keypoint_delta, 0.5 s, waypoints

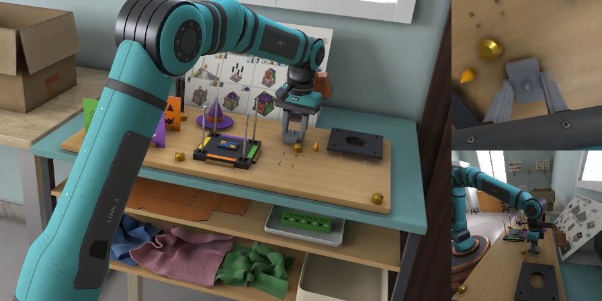R 220 568 1286, 0 100 0, -90 0 44, 38. Camera 607, 3 44 90, 100 -7 0

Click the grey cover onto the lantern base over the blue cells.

R461391479464500510537500488
